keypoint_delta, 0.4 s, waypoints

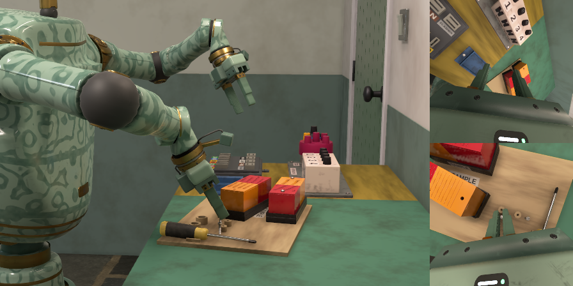R 13 374 1299, 48 87 11, 23 0 -97, 8. L 76 196 1674, 41 87 -27, 48 -46 -75, 50. Base. Camera 414, 0 17 98, 100 0 0

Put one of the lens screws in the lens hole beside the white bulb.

R500495500501499496500499505 B500500500
